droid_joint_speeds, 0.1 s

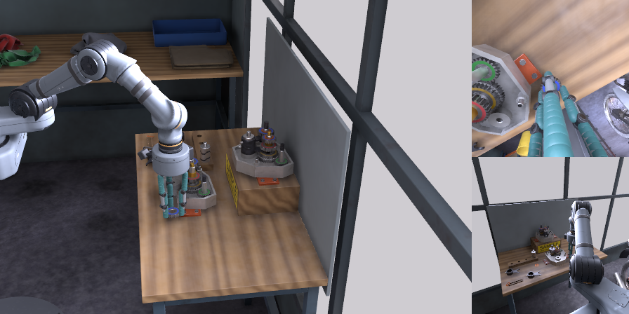R joints -12 43 49 80 -16 59 -55, 591 -199 35, 0 0 -100, 14 -99 0, 36. Torso joints 760. Base. Camera 519 -1633 1020, 15 86 -49, 99 -16 2

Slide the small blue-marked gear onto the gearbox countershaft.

[0.11, -0.19, -0.40, -0.15, -0.22, 0.67, 0.14, 0.78, -0.001, 0.000, 0.000, 0.00]
